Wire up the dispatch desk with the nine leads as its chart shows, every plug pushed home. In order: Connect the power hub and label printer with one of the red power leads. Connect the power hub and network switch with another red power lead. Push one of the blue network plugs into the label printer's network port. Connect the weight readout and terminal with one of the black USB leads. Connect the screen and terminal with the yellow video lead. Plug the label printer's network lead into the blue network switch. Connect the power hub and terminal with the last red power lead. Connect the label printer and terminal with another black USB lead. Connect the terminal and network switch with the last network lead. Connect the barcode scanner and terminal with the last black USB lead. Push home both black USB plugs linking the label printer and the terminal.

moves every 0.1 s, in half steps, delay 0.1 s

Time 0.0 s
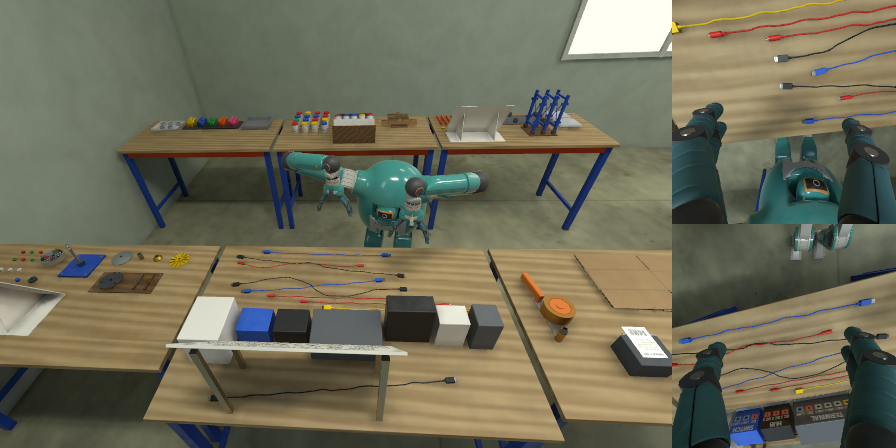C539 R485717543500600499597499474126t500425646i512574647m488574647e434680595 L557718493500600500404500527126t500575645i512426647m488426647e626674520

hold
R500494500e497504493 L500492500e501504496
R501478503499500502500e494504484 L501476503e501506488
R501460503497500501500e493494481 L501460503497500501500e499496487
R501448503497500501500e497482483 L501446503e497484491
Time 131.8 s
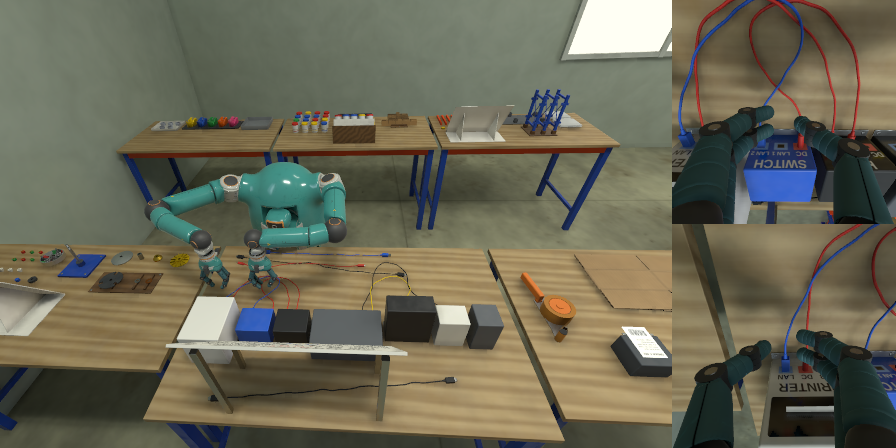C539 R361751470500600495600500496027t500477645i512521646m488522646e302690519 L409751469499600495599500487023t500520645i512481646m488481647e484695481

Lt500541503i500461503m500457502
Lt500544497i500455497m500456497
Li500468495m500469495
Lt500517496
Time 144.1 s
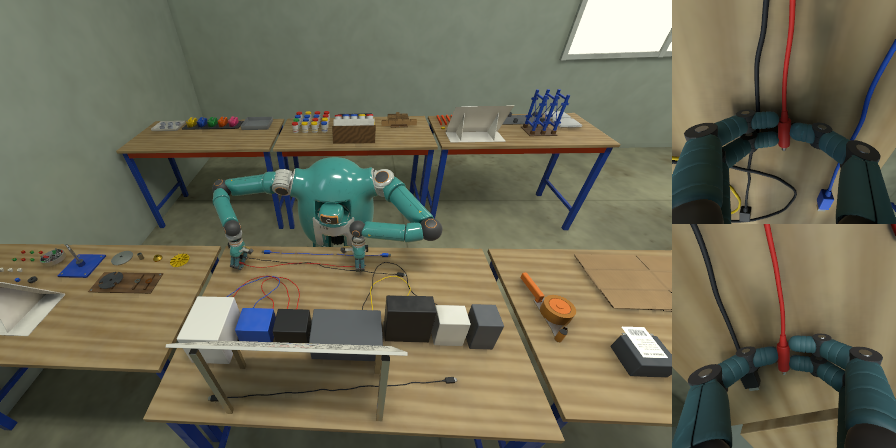C539 R368780525495600501468500405010t500485630i512513631m488512631e344713593 L510780513505600500506500600010t500515630i512487630m488488631e581714498

Rt500516488i500488492m500487491 Lt500484489i500514492m500515491
R501494503t500522483i500482488m500482487 L501496503t500477483i500519488m500520487
R502482501t500520485i500483489m500482488 L501484503501502498500
R511454495503492499500t500519487i500482490m500482489 L499462497500506500500i500519489
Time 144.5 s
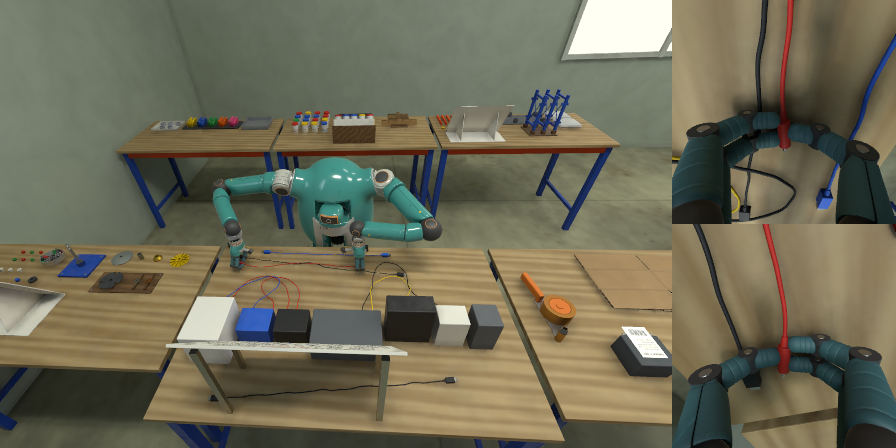C539 R368777525495600502468500405005t500489627i512511629m488510629e344712593 L510777514505600500507500600005t500512628i512489629m488490630e580713497

R521428490504482498500t500516490i500485492m500485492 L502440494500510500500t500482487i500516491m500517490
R533414486506474499500t500513492i500487493m500487493 L502426489500518500500t500485490i500514493m500514492
R543412483506468499500t500515491i500486492m500486492 L503424488500528500500i500513493
R552420477506466499500t500517489i500484491m500484491 L504426483500530500500
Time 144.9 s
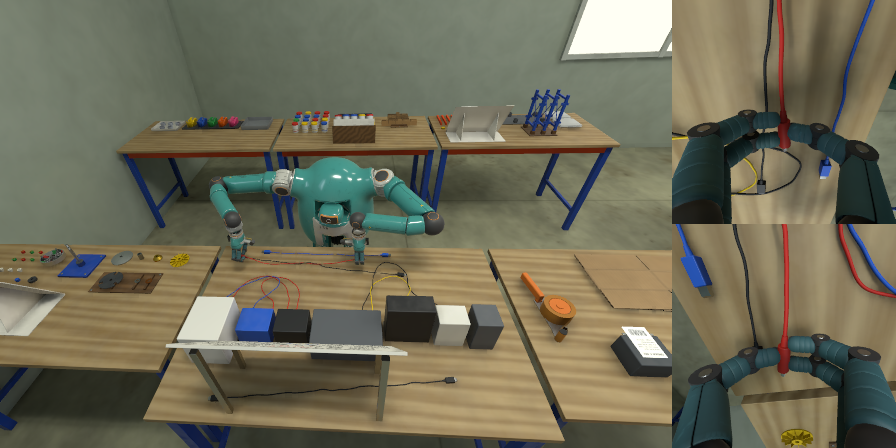C539 R374761522495600504486503401005t500488628i512511630m488510630e343702586 L511764512505600499520500598006t500512628i512488630m488490630e582702497

R555432474507470500500t500519487i500482489m500482489 L506432480501528498500i500514492
R549450477506476499500t500520486i500482488m500481488e513402444 L506446480501522498500
R533470486504482498500e513440463 L504466486500516500500
R523484491504486498500i500482488e501498474 L502480489500512500500
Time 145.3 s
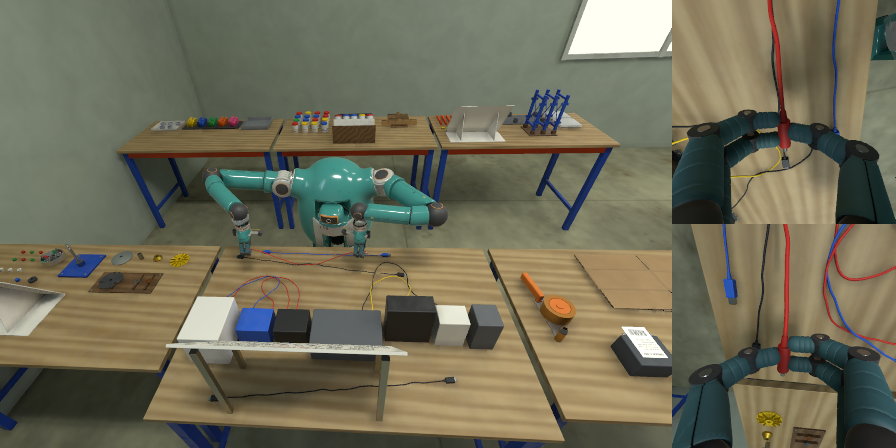C539 R385749518494600507506507400005t500489628i512511630m488510630e345685575 L512751508505600498537500593006t500512628i512488630m488490630e583694498

R521488490503488499500t500518487i500483489m500483489 L501484491500512500500
R522486488503486499500t500515490i500485491m500485491 L502482489500512500500
R537482484503482499500t500513492i500487492m500487492 L503478488500516500500
R557478476504474501500 L506474484500524500500
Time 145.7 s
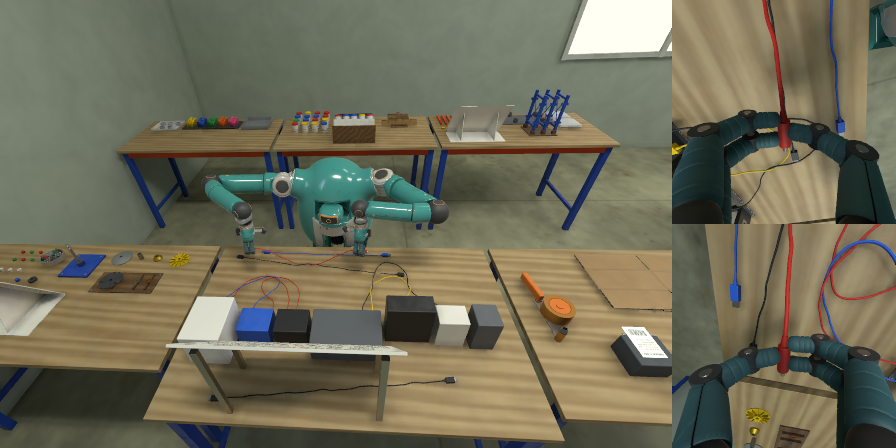C539 R392746515494599508519510402005t500488628i512511630m488510630e344695566 L513747505505600497548500588006t500512628i512488630m488490630e584692499

R574474468506468502500e529550385 L506470477500528500500
R582470463506464502500e540510382 L508468474500530500500
R585468463506464502500e548484388 L509470472500530500500
R584468464506464502500e555472395 L509472472500530500500
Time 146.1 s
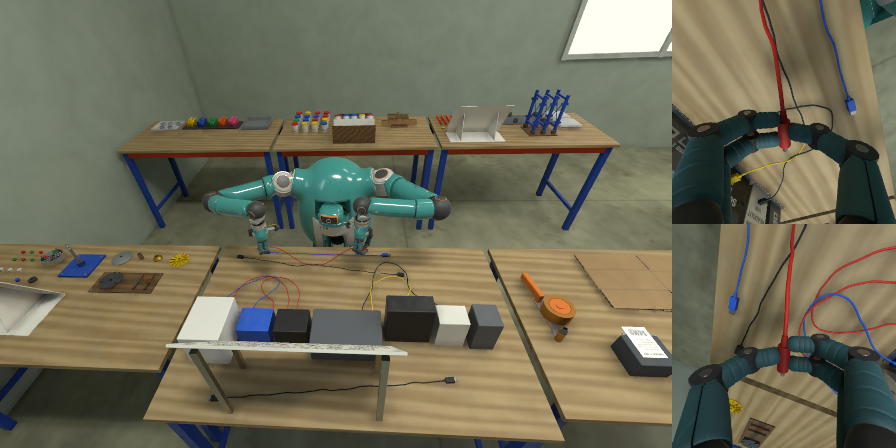C539 R410739507489599511544515411005t500488628i512511630m488510630e352700541 L514740500504600497566500575006t500512628i512488630m488490630e586689500

R582470463505464503500e562462404 L507472468500530500500
R579476461505464503500e565454416 L505478467500530500500
R575486459506464502500e568454427 L503484463500530500500
R571498451505464503500e568464435 L501490462500532500500
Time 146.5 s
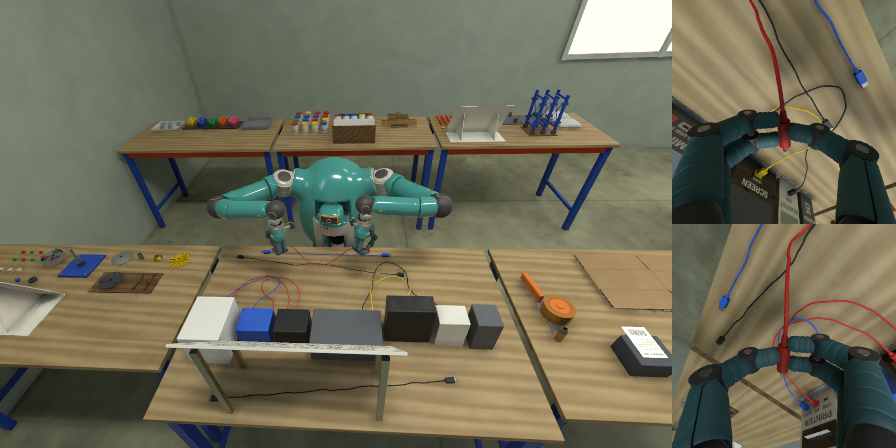C539 R427735498483598512566521427005t500488628i512511630m488510630e366691522 L515736492503600496582500558006t500512628i512488630m488490630e587687501

R565516442503464502500e570470441 L498500460500532500500
R560534432503466502500e569470450 L493510452500530500500
R552550426503468502500t500516490i500485490m500485491e570474456 L488524446500530500500
R542558422502468504500t500518488i500483489m500483489e568488459 L484542441498530499500
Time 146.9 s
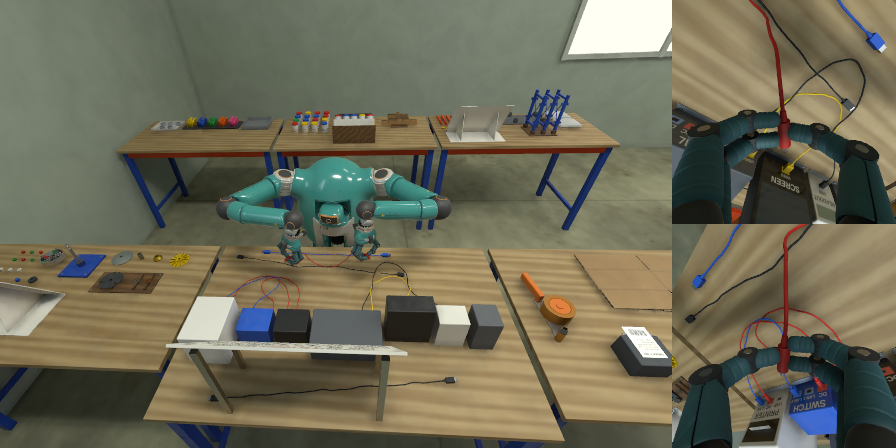C539 R439743483476597510581525447005t500488628i512511630m488510630e382684510 L513739481502600496593500537006t500512628i512488630m488490630e585690499

R538564422501468503500t500520486i500481487m500482488e566514462 L480554436497530501500
R537566423501470503500 L478556435499530502500t500483488i500516490m500516490
R535566425501470503500 L478554435500530500500t500481486i500517489m500518489
R534568427501468506500 L476558436498530499500t500479484i500519488m500519487
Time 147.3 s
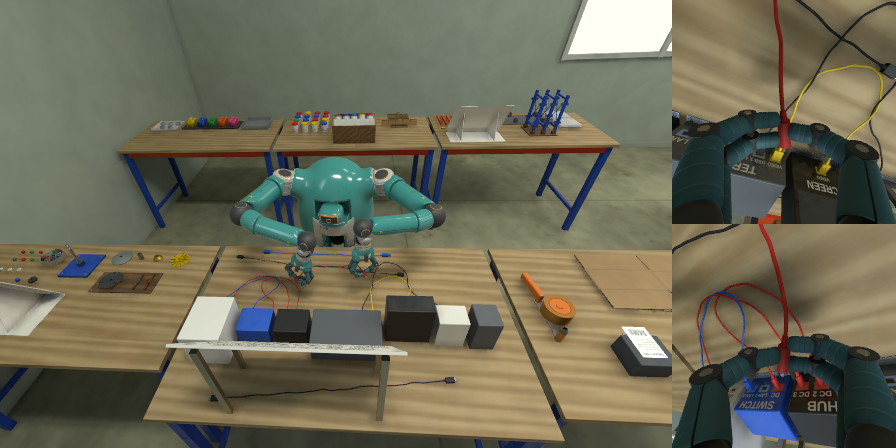C539 R445756468472596506589528465005t500489628i512511629m488510630e397690501 L509750469501600496598500518005t500512628i512489630m488490630e579697496

R532560430499468504500 L477556437497530501500
R526554436501472503500 L480550443499526502500
R519546446499476502500 L483542453499522502500e472516488
R512534460499482502500 L486532464497518501500
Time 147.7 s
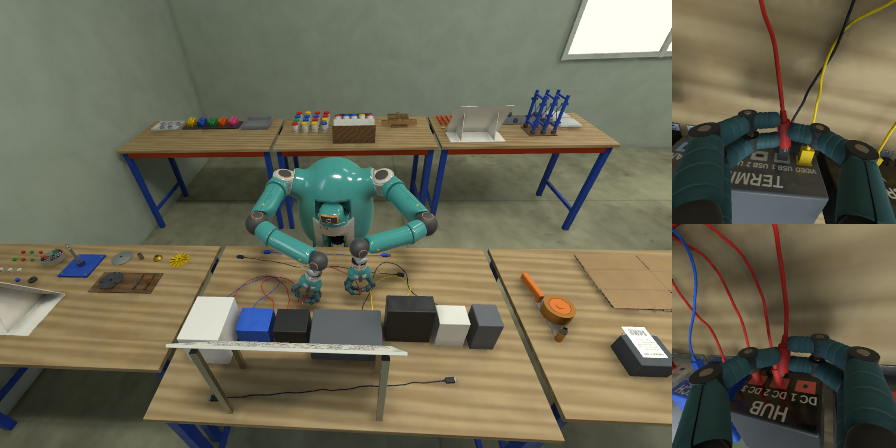C539 R451767454468595500594532485005t500489628i512511629m488510630e410697497 L504761457500600496600500498005t500512628i512489630m488490630e572703492

R508522474499486502500 L491520474497512501500
R504512486t500518488i500482488 L496512488t500480485i500518489m500518488
R502508494500496500500t500515491i500485490m500485491 L499506494500502500500t500483488i500515491m500516491
R502504497t500513492i500486491m500487492 L499502497t500486490i500513492m500514492
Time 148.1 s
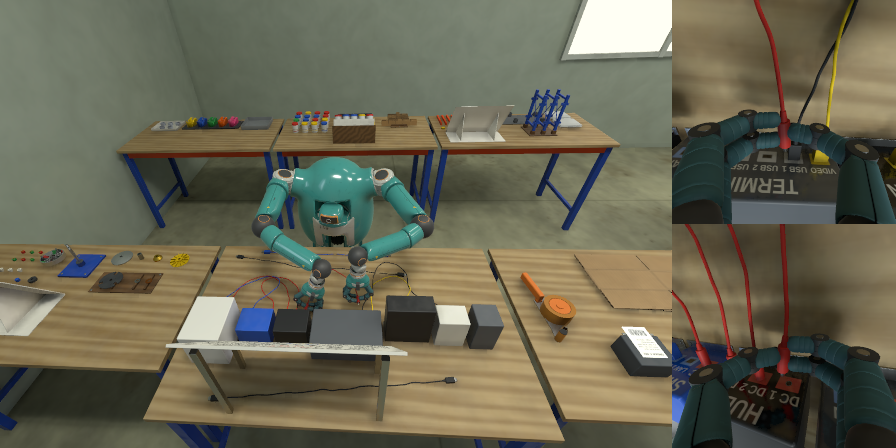C539 R452770450467594498594533491005t500488628i512511630m488510630e414699497 L503764453500600495600500492005t500512628i512489630m488490630e569705491

hold
R500500500498500499500 Lt500485490
L500500500
hold
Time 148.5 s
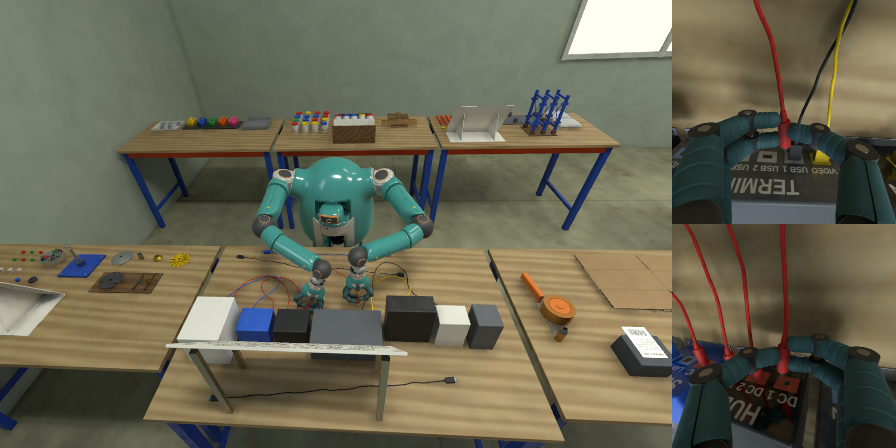C539 R452770450467594497594532491005t500488628i512511630m488510630e413700497 L503765453500600495600500492005t500512629i512489630m488490630e569705491

hold
R501502496502494501500
R498504492504488501500
R499504490504486501500
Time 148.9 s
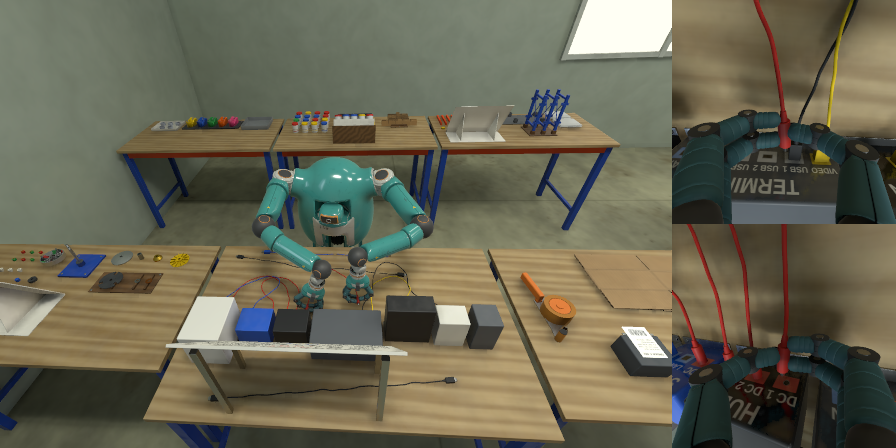C539 R452771449467594497594533496005t500488628i512511630m488510630e414700497 L503765453500600495600500492005t500512629i512489630m488490630e569705491

R499502487504488501500
R499502487504492501500
R499502490
R499500494
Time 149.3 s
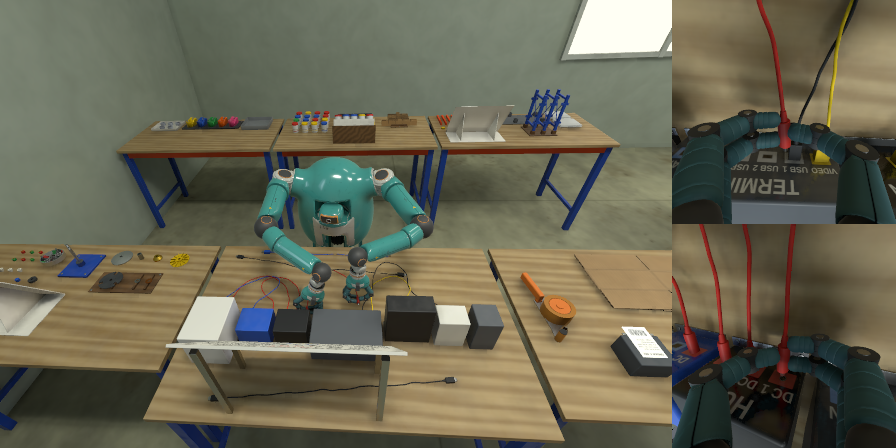C539 R452771447467594498594533503005t500488628i512511630m488510630e416701496 L503765453500600495600500492005t500512629i512489630m488490631e569705491

R499500494
R499500494
R501500496
R499500494
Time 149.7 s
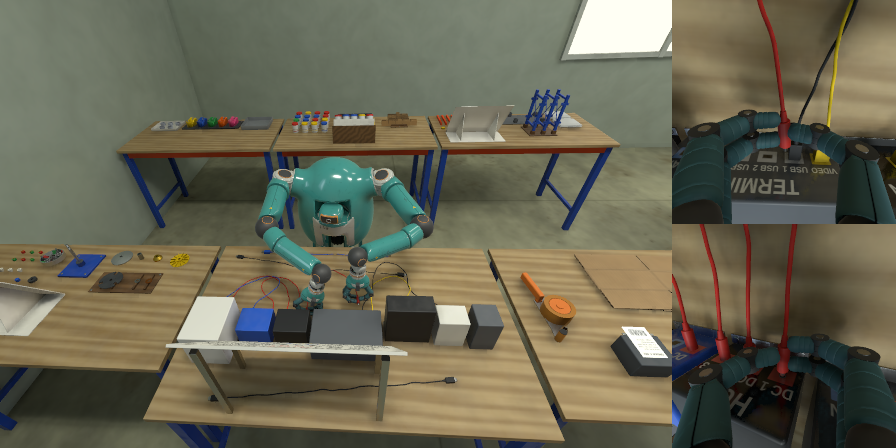C539 R452771445467594498594533503005t500488628i512511630m488510630e417701496 L503765453500600495600500492005t500512629i512489630m488490631e569705491

R499500494
R499500494t500515492i500485490m500486492
R499500494t500517489i500483488m500484490
Rt500519488i500482487m500483489
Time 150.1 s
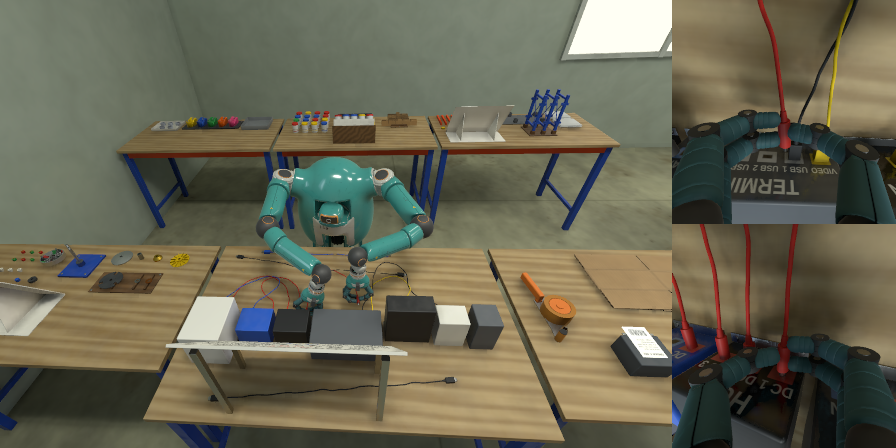C539 R452771445467594498594533503005t500488629i512511630m488510630e417701496 L503764453500600495600500492005t500512629i512489630m488490631e569705491

Rt500520486i500481486m500482488
hold
hold
R499500494
R499500490
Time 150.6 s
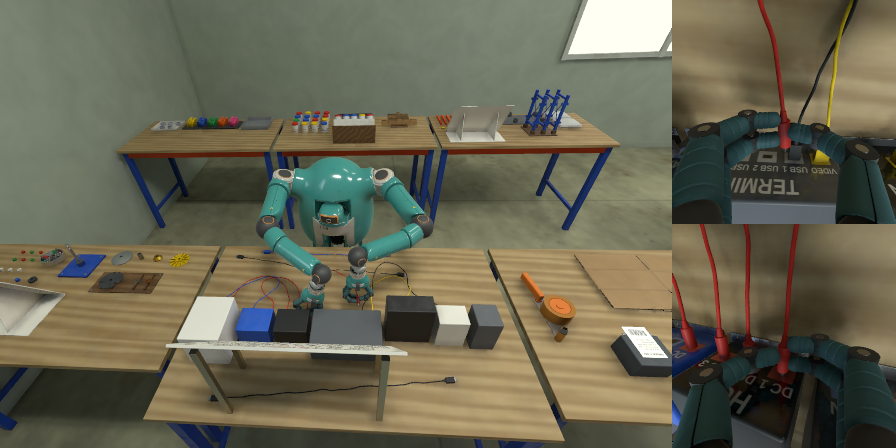C539 R452771445467594498594533503005t500488628i512511629m488510630e417701496 L503764453500600495600500492005t500512629i512489630m488490631e569705491

R499500487
R497500486
R497500486
R497500483
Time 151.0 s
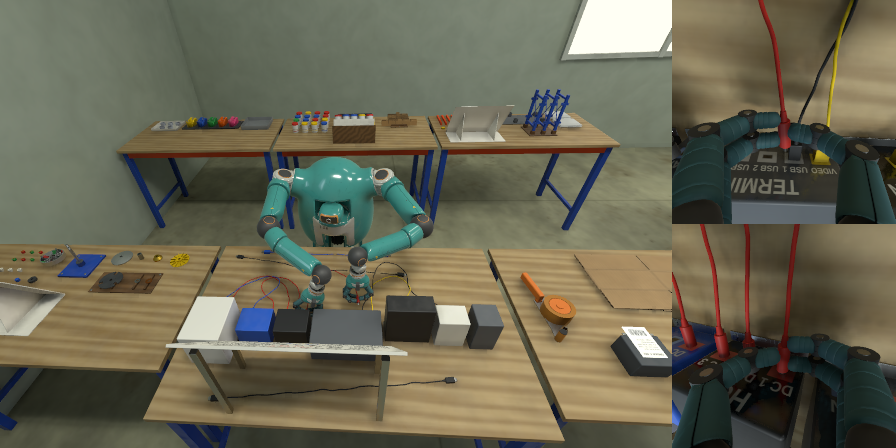C539 R452771444467594498594533503005t500488628i512511629m488510630e418701496 L503764453500600495600500492005t500512629i512489630m488490631e569705491

R498500482
R498500482498502499500 L499502497
R497500486
R498500484
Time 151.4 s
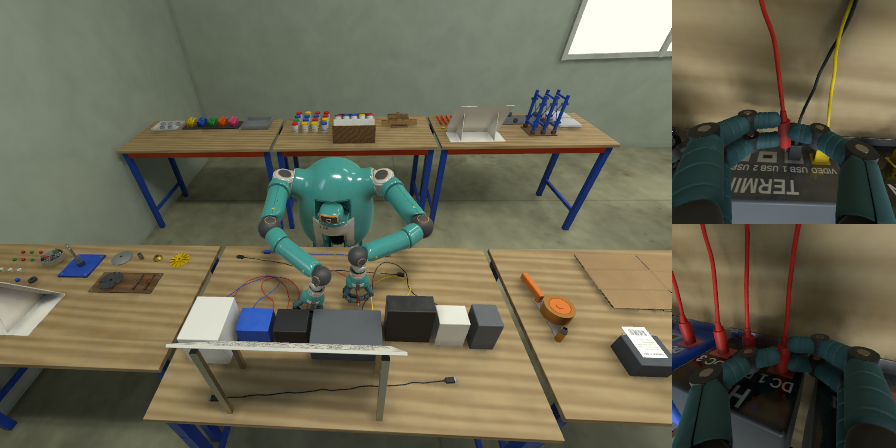C539 R452771443467594498594533502005t500488628i512511629m488510630e419702496 L503764453500600495600500492005t500512629i512489630m488490631e569705491

hold
R497500486t500520484i500482489
R498500492
R499500497
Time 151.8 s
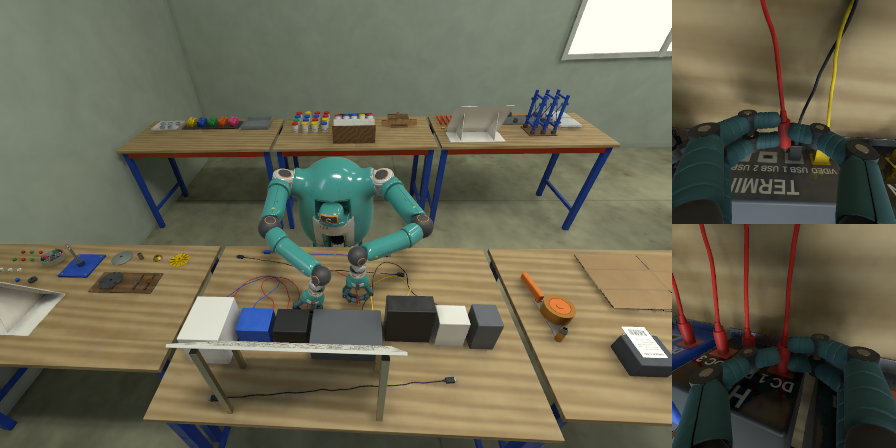C539 R452771443467594498594533502005t500488628i512511629m488510630e419702496 L503764453500600495600500492005t500512629i512489630m488490631e569705491

R500500500
R499500502
hold
hold
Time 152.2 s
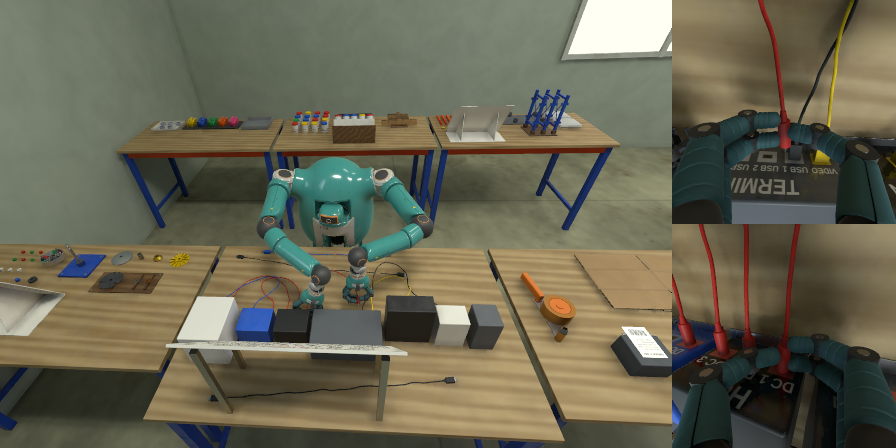C539 R452771443467594498594533502005t500489628i512511629m488510630e418701496 L503765453500600495600500492005t500512629i512489630m488490631e569705491

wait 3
Rt500511493i500490495m500490494
Rt500500501i500499500m500499500
Rt500498500i500501500m500501500
Rt500498500i500502500m500502500
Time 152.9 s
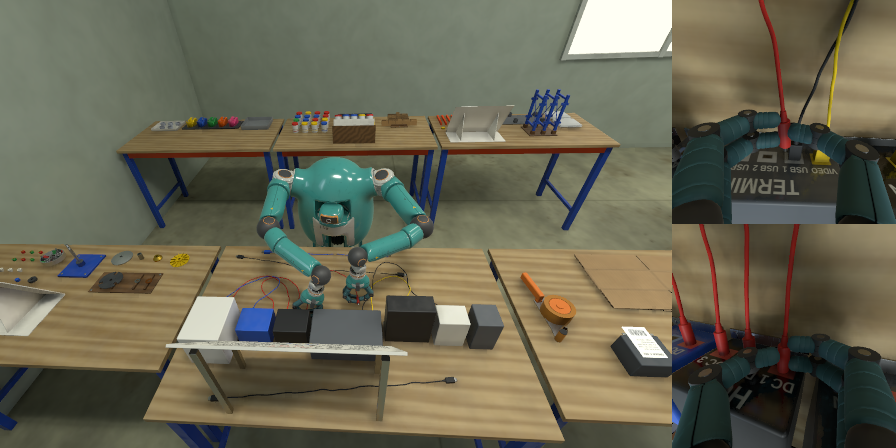C539 R452771443467594498594533502009t500486629i512513630m488512631e418701496 L503765453500600495600500492005t500512629i512489630m488490631e569705491

Rt500497499i500503499m500503499
R500498500t500496500i500505500m500505500
R503490502t500496500i500505500m500506500e503486499
R506478509i500502500m500503500e496478499 L497500501
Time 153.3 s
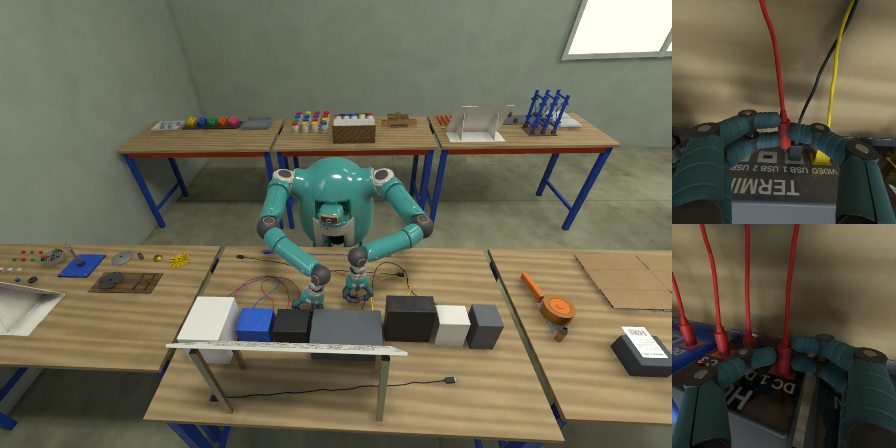C539 R452770444467594498594533502018t500482629i512517630m488517631e418700496 L503765453500600495600500492005t500512629i512489630m488490631e569705491

R502462530t500499501i500501500 L487500498
R493452553501500496500 L472502498
R478454558499498490500 L456500497
R467468553499500483500 L445502497
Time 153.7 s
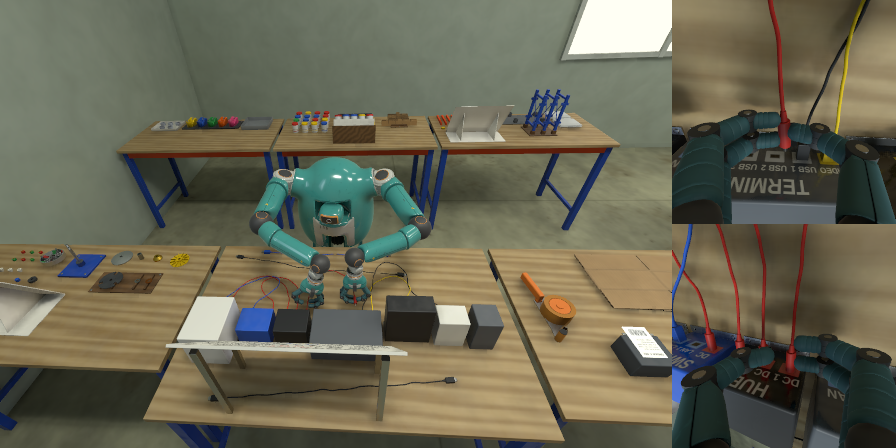C539 R450761454472596497596528503019t500482630i512518630m488517630e407694498 L496765453500600495600500492005t500512629i512489630m488490631e564705490

R459476547499500476500 L441502494
R458478542498500470500 L441502494
R460480536499500473500 L441502494
R466482530499500476500 L444504494
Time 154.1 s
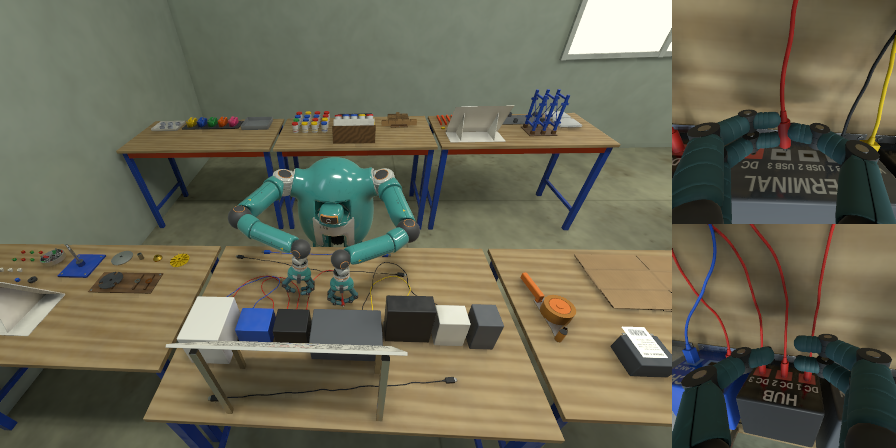C539 R441756463492600495600509502019t500482630i512518630m488517630e386692506 L483765452500600496600500492005t500512629i512489630m488490631e552706488

R473486523501500481500 L458514491
R480492516501500488500 L472524488
R490496508500500493500 L486524488
L497518491
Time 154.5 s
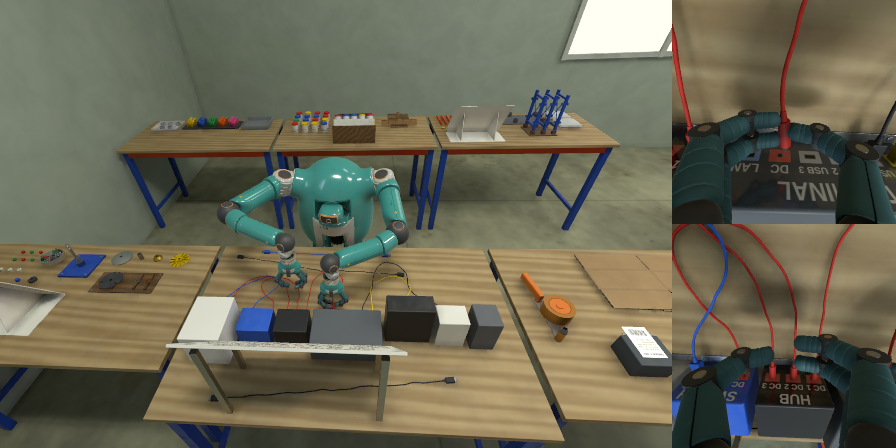C539 R438755466500600495600500502019t500482630i512518630m488517630e376692512 L477769450500600496600500492005t500512629i512489630m488490631e544708487

L499512494
L499506497
L501502498
hold
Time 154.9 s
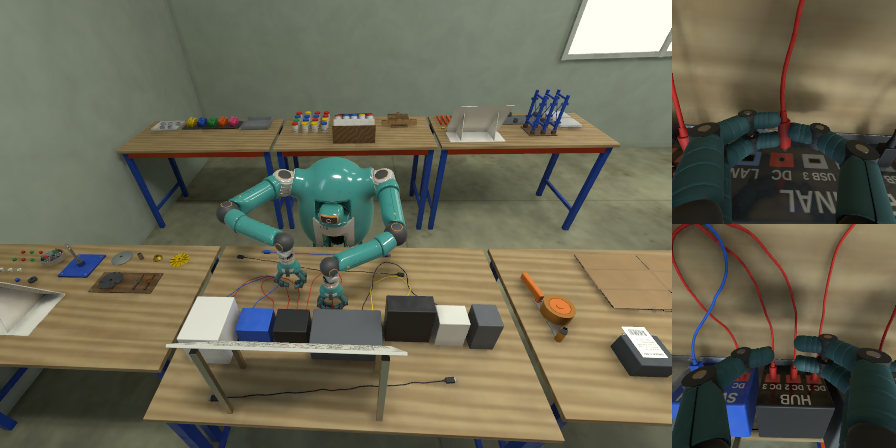C539 R438755466500600495600500502019t500482630i512518630m488517630e376692512 L477771449500600495600500492005t500512629i512489630m488490631e543709487

hold
L500500500
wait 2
L498502496500506500500
L498502492500512500500
L498502489500514500500
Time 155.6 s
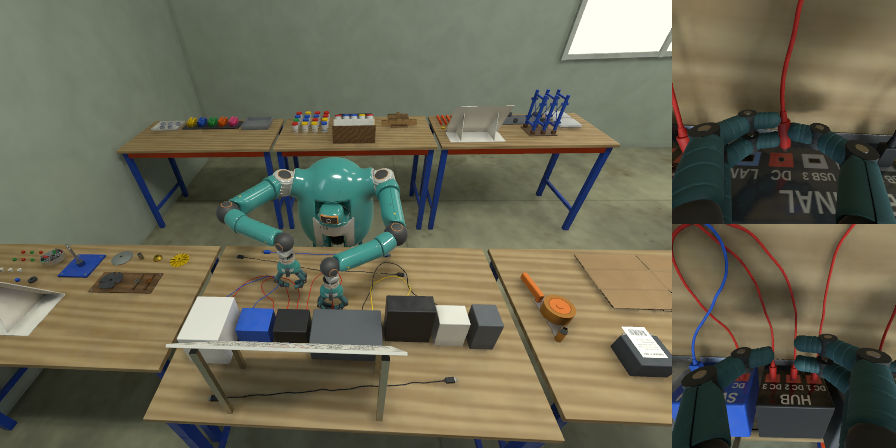C539 R438755466500600495600500502019t500482630i512518630m488517630e376692512 L477771448500600495599500489005t500512629i512489630m488490631e543709487

L498502489500512500500
L498500489500508500500
L499500490
L500500493
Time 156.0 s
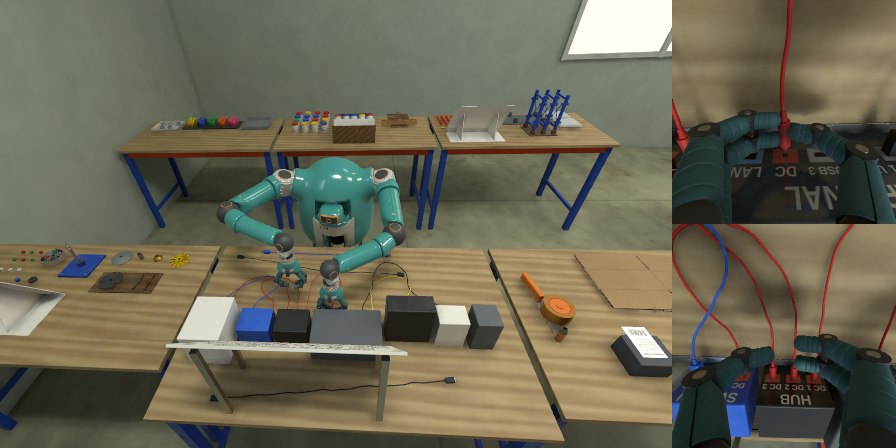C539 R438755466500600495600500502019t500482630i512518630m488517630e376692512 L477772446499600496598500482005t500512629i512489630m488490631e541709487

L501500496
L499500494
L499500494
L499500494
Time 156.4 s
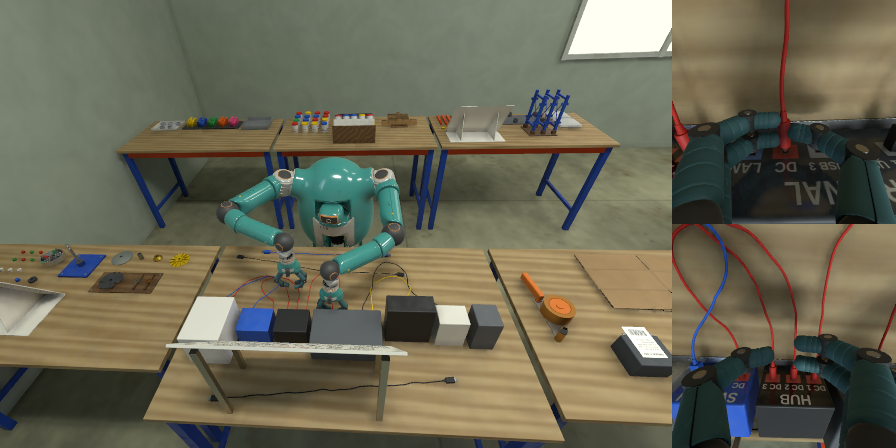C539 R438755466500600495600500502019t500482630i512518630m488517630e376692512 L477772444499600496598500482006t500512629i512489630m488490630e540709487

L499500494
L499500494t500484489i500514492m500515491
Lt500482486i500516490m500517489
Lt500480485i500518489m500518488
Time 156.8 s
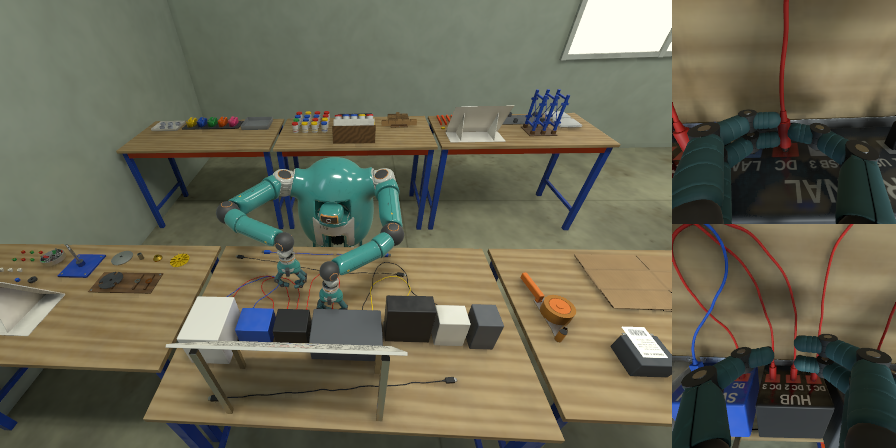C539 R438755466500600495600500502019t500482630i512518630m488517630e376692512 L477772444499600496598500482005t500512629i512489630m488490630e540709487

Lt500479483i500519488m500519487
hold
hold
L500500493
L499500490
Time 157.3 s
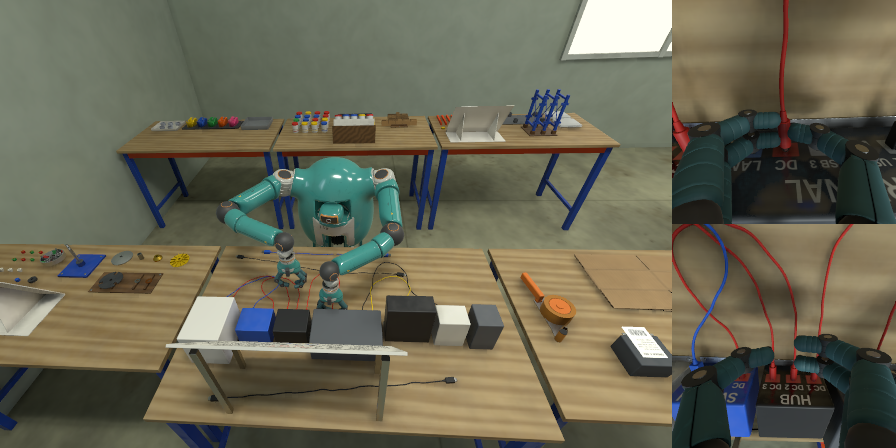C539 R438755466500600495600500502019t500482630i512518630m488517630e376692512 L477772444499600496598500482005t500512628i512489630m488490630e540709487

L499498487
L499498487
L500498486
L499498483
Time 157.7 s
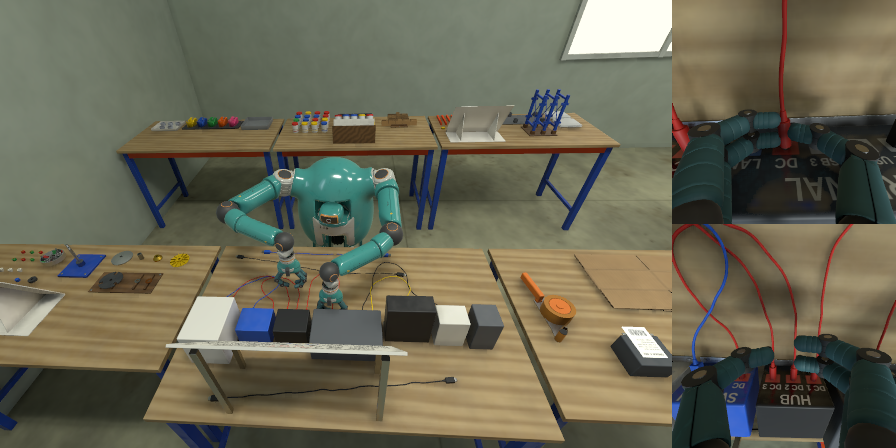C539 R438754466500600495600500502019t500482630i512518630m488517630e376692512 L476772443499600496598500482005t500512629i512489630m488490630e539709488

L499498483
L501498481497500501500
L500500486
L498500484
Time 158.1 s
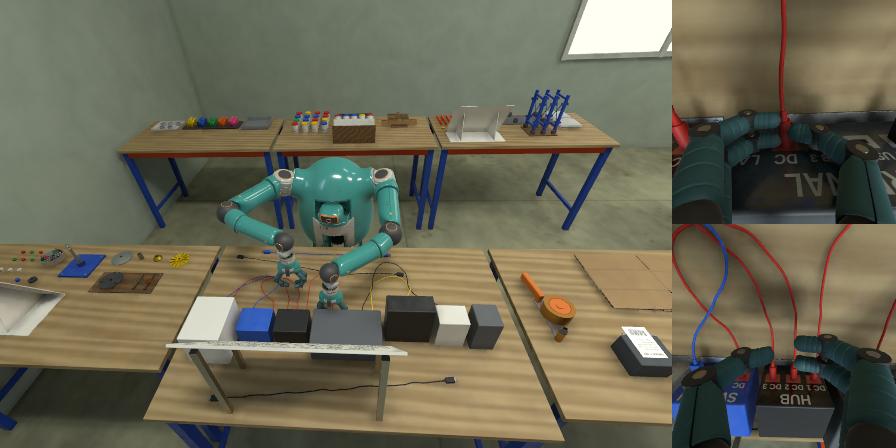C539 R438754466500600495600500502019t500482630i512518630m488517630e376692512 L476772442499600496598500482005t500512629i512489630m488490630e538709488

hold
hold
L500500493
L501500498e506492499
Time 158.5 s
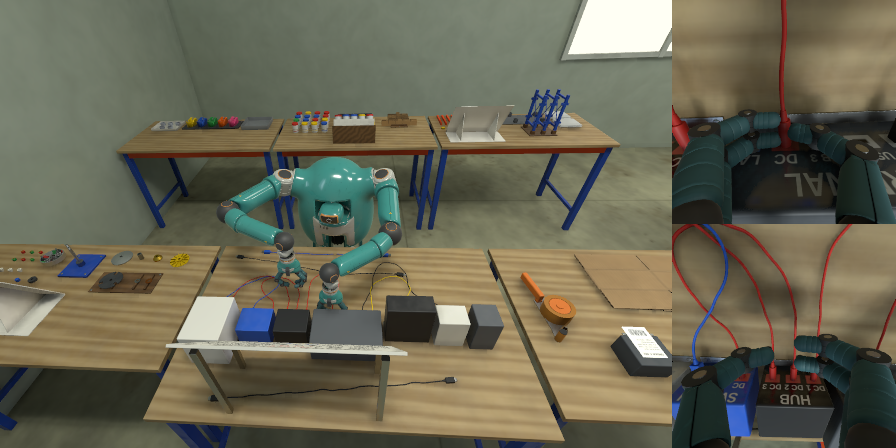C539 R438755466500600495600500502019t500482630i512518630m488517630e376692512 L476772442499600495598500482005t500512629i512489630m488490630e538709488

L500500500
L499500502
L499500502
Lt500481484i500517489m500518488
Lt500483488i500515492m500515491
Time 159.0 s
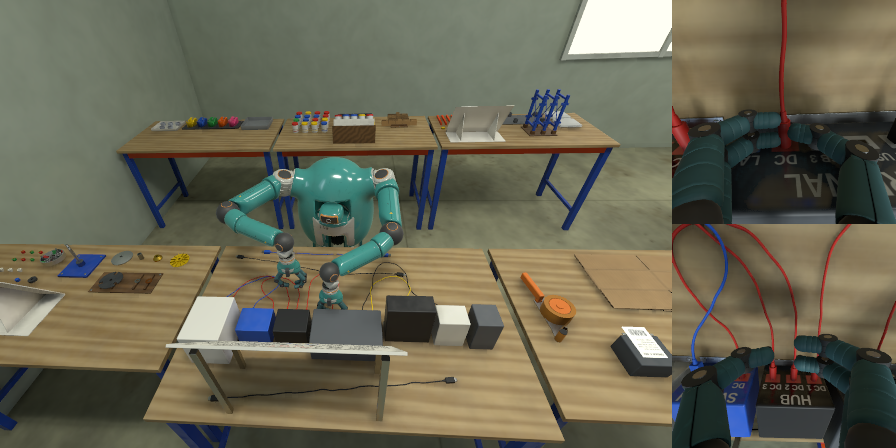C539 R438755466500600495600500502019t500482630i512518630m488517630e376692512 L476772442499600495598500482005t500512629i512489630m488490630e539708487

Lt500485490i500513493m500513492
hold
Lt500485489
hold
Lt500483487i500515491m500515490
Lt500486490i500512493m500513492
L499500502500502500500t500495497i500505498m500505498
Lt500501500i500499500m500499500
L500500500t500502500i500498500m500498500
Lt500503500i500497500m500497500
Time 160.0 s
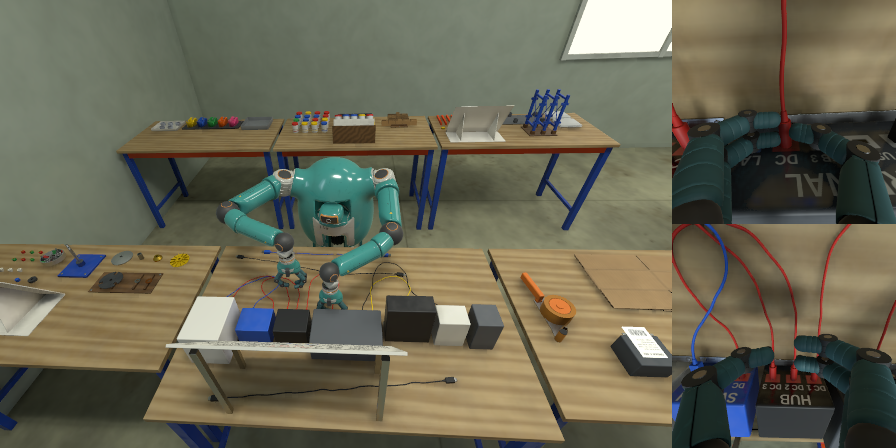C539 R438755466500600495600500502019t500482630i512518630m488517630e376692512 L476772442499600495598500481008t500514629i512488631m488489631e539708487

Lt500503500i500496500m500496500
L502498501t500505500i500495500m500494500
L502490504t500503500i500497500
L502478511
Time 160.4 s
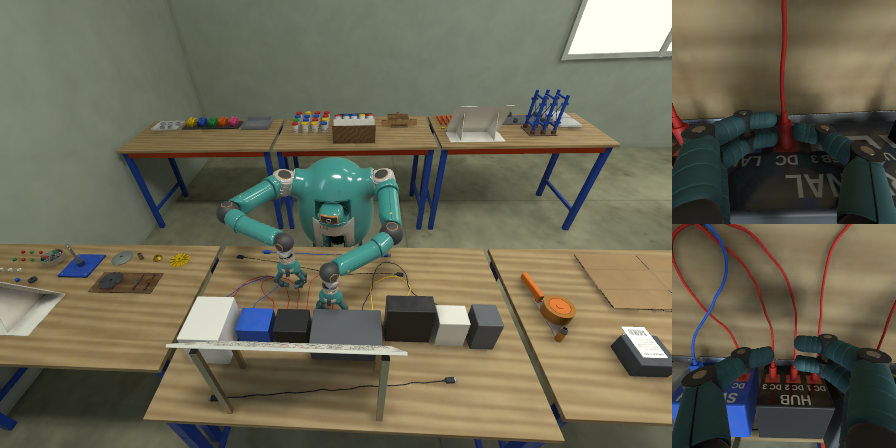C539 R438755466500600495600500502019t500482630i512518630m488517630e376692512 L477771443499600495598500481017t500518629i512483631m488484631e539708487

L502462530
L506452549
L522454558
L538464559
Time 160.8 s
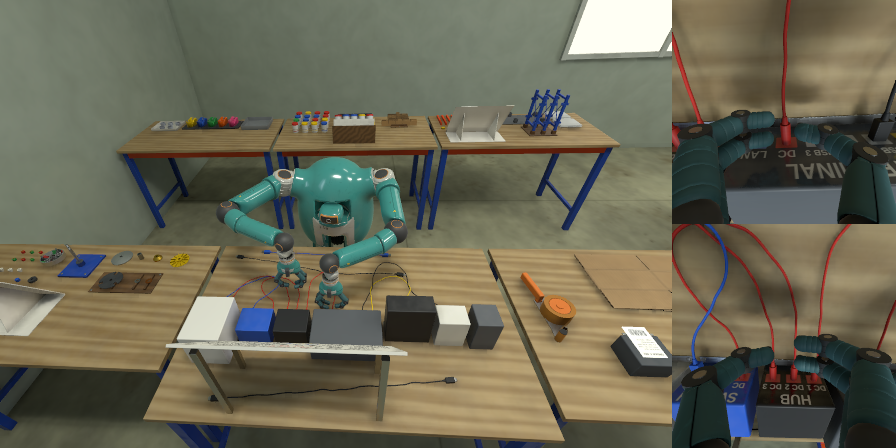C539 R438755466500600495600500502019t500482630i512518630m488517630e376692512 L479762452499600494598500481020t500519629i512483631m488482631e547704487

L546470550
L547472538
L538478526
L527484518e530486506
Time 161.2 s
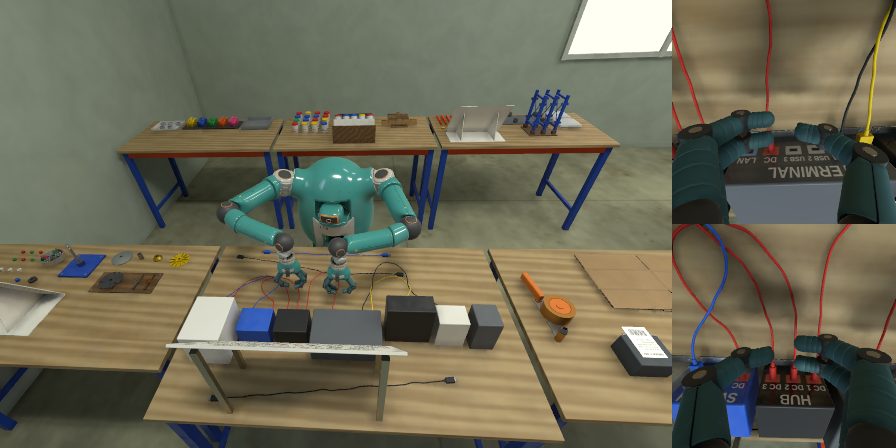C539 R438755466500600495600500502019t500482630i512518630m488517630e376692512 L487756460499600494598500481020t500519629i512483631m488482631e560701489

L515492510
L505498503
hold
hold
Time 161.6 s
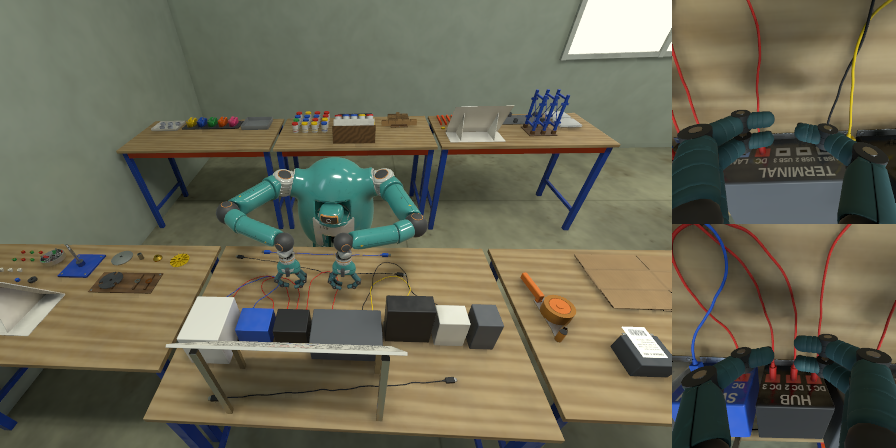C539 R438755466500600495600500502019t500482630i512518630m488517630e376692512 L490755462499600495598500481020t500519629i512483631m488482631e562700489

Lt500502503i500498502m500498502
Lt500513512i500486511m500486511
Lt500533518i500465517m500466517
Lt500543514i500456514m500457514
Lt500538505i500463505m500463505
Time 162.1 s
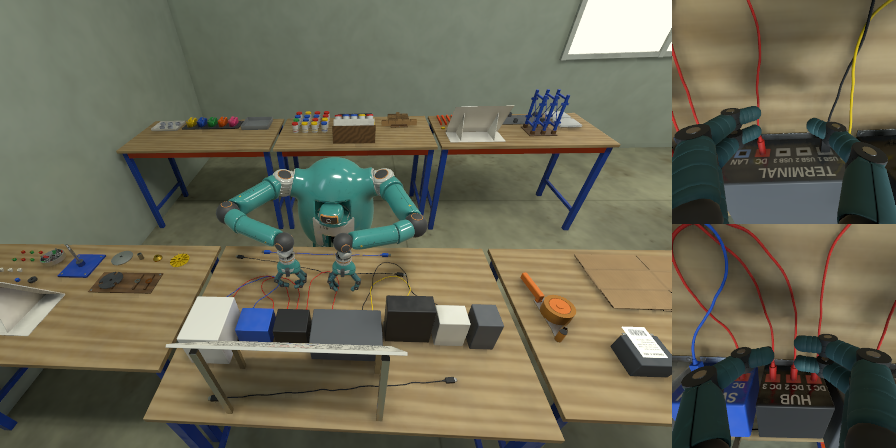C539 R438755466500600495600500502019t500482630i512518630m488517630e376692512 L490755462499600495598500481081t500549648i512451648m488451648e562700489

Lt500526498i500478499m500478499
Li500487498m500487497
Lm500493498
hold
